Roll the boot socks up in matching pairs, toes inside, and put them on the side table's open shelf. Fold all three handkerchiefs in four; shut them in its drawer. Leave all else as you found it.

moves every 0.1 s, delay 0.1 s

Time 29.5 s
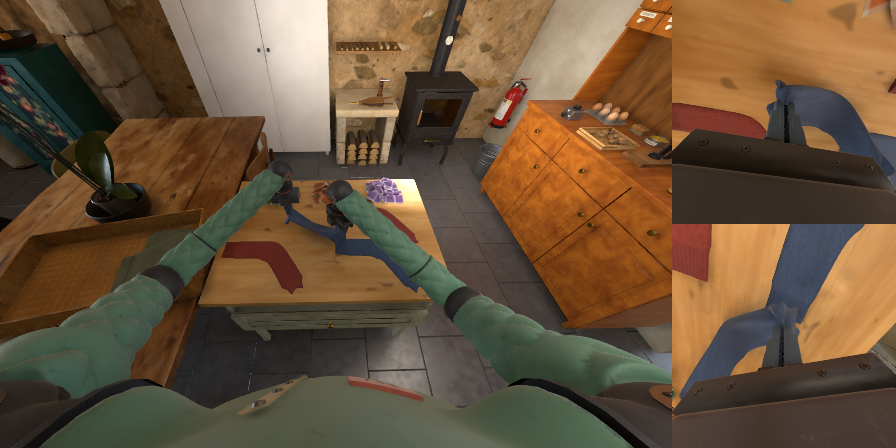C551 R507685387500600500556500417003e594662301 L454685415500600500600500498003e383645311 E500550

R537499487500501500500e535492491 L538499488
R538500486e542485496 L538499488500501500500
R539499487e539487493 L539499488
R538499486499501500500e531493487 L538499488
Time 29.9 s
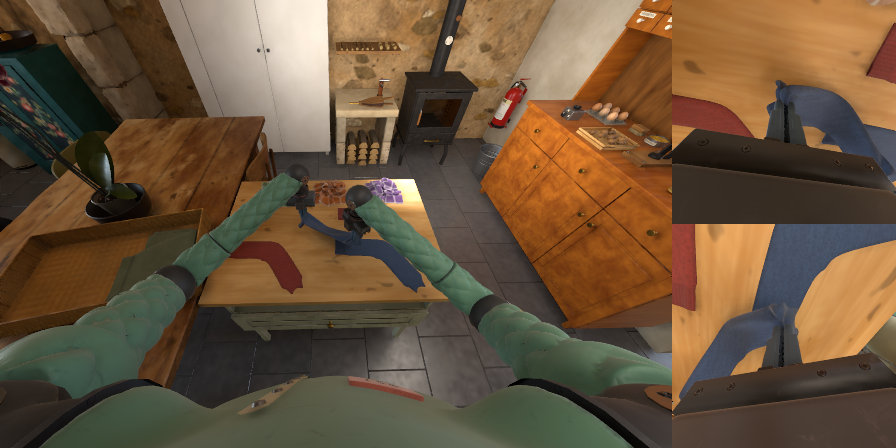C551 R524685381500600501555500416003e615658294 L472686410500600500600500497003e393648313 E500550

R536499486e527495484 L538499488500501500500
R535500487500501500500e526494483 L536500488
R535500487e526494483 L536499488
R537499487e527492482 L537499488501501500500
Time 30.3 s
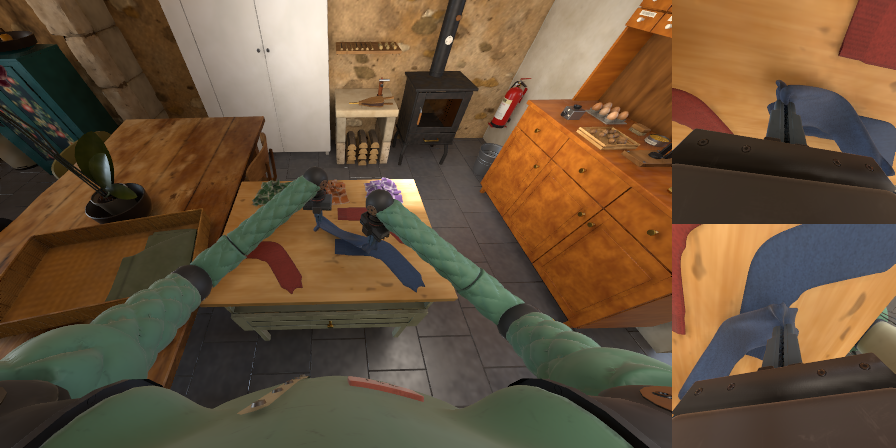C551 R537686376500600500554500416003e624657288 L485686405500600500600500496003e400650314 E500550

R537499486499501500500e527492482 L538500487
R537499486 L537499488500501500500
R535500486 L535499488
R535499487500501499500 L536499488
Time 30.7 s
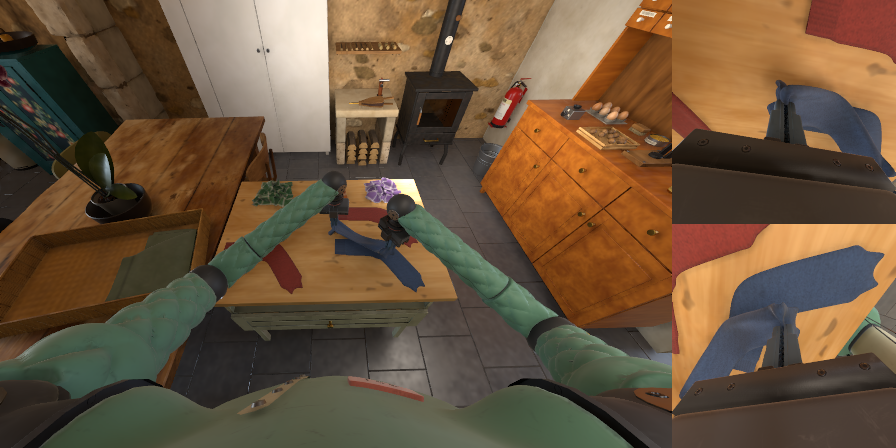C551 R556686370499600499553500415003e640652276 L503686400499600500600501495003e412653317 E500550

R534499487 L535500488500501500500
R532499488 L533499489
R526499489500501500500 L527498491
R519499492 L519499493
